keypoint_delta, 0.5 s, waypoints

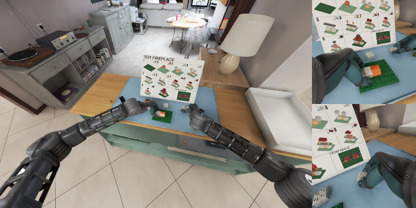R 202 593 436, -44 73 52, 78 1 63, 17, tips 15 24 125, 15 68 126, 7 44 74, -10 40 66. L 7 588 398, 48 87 -11, -19 -2 -98, 25, tips 16 -19 124, 16 -74 125, 6 -43 74, -10 -40 65. Base. Camera 618, 0 78 63, 100 0 0

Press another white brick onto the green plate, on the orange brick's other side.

R486471494502501498474501480t503532488i505469487m500500495r500500495 L469469504500498490505499509t499506500i499493500m500500500r500500500 B500500500
